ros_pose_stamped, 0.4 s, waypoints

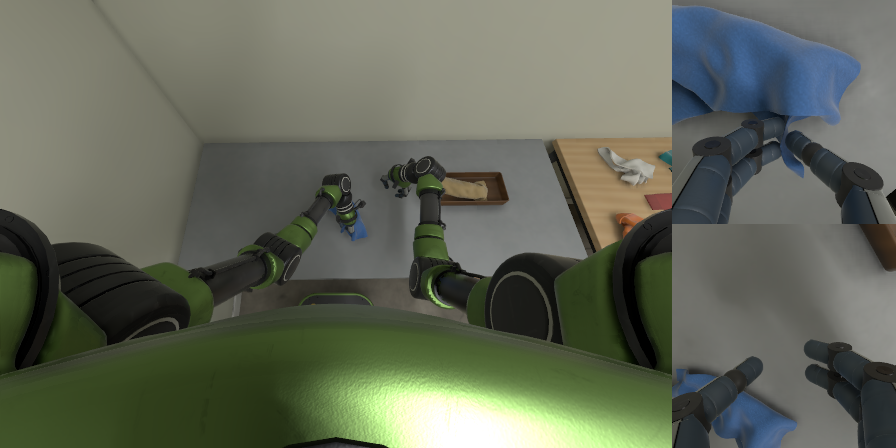R 574 -230 932, 10 0 -99, -51 -86 -6, 35, tips 0 -27 145, 12 25 147, -12 25 146. L 445 -39 864, 0 0 -100, -86 -51 0, 1, tips 0 10 146, 12 -8 147, -12 -8 147. Base. Head 0 69. Camera 90 -1 1802, 36 0 -93, 0 -100 0
right_pose: {position: {x: 0.5744, y: -0.2297, z: 0.9317}, orientation: {x: -0.962, y: 0.268, z: -0.050, w: 0.015}}
right_gripper: {position: 0.0346}
right_thumb: {thumb_x: 0.0000, thumb_y: -0.0266, thumb_z: 0.1454}
right_index: {index_x: 0.0115, index_y: 0.0252, index_z: 0.1466}
right_middle: {middle_x: -0.0115, middle_y: 0.0251, middle_z: 0.1465}
left_pose: {position: {x: 0.4448, y: -0.0393, z: 0.8640}, orientation: {x: -0.869, y: 0.495, z: -0.002, w: 0.001}}
left_gripper: {position: 0.0005}
left_thumb: {thumb_x: 0.0000, thumb_y: 0.0099, thumb_z: 0.1460}
left_index: {index_x: 0.0115, index_y: -0.0077, index_z: 0.1474}
left_middle: {middle_x: -0.0115, middle_y: -0.0078, middle_z: 0.1473}
base: {forward: 0.0000, left: 0.0000, turn_left: 0.000}
head: {pan: 0.000, tilt: 1.200}

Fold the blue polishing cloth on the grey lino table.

right_pose: {position: {x: 0.5743, y: -0.2297, z: 0.9316}, orientation: {x: -0.962, y: 0.268, z: -0.050, w: 0.015}}
right_gripper: {position: 0.0347}
right_thumb: {thumb_x: 0.0000, thumb_y: -0.0267, thumb_z: 0.1453}
right_index: {index_x: 0.0115, index_y: 0.0251, index_z: 0.1466}
right_middle: {middle_x: -0.0115, middle_y: 0.0252, middle_z: 0.1461}
left_pose: {position: {x: 0.4459, y: -0.0489, z: 0.8998}, orientation: {x: -0.869, y: 0.495, z: -0.024, w: 0.014}}
left_gripper: {position: 0.0002}
left_thumb: {thumb_x: 0.0000, thumb_y: -0.0012, thumb_z: 0.1414}
left_index: {index_x: 0.0115, index_y: 0.0010, index_z: 0.1438}
left_middle: {middle_x: -0.0115, middle_y: 0.0009, middle_z: 0.1437}
base: {forward: 0.0001, left: 0.0000, turn_left: 0.000}
head: {pan: 0.002, tilt: 1.200}
